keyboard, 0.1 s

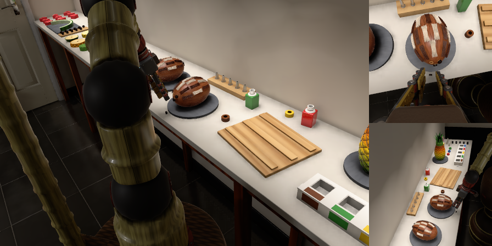R -143 565 1066, 29 95 14, 45 -1 -89, 30. Base. Camera 1510, -6 55 83, 99 11 0

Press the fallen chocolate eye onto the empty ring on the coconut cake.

> a1 f11 w6
